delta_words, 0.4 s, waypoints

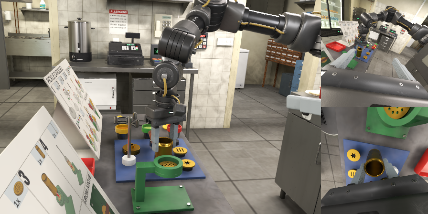R 28 338 740, 0 100 0, -83 0 -55, 49. L 267 102 436, -37 15 92, 92 -8 39, 110. Camera 431, 2 29 96, 100 -5 0

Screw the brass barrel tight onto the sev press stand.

R up 25 tipaway 0 close 10 L right 0
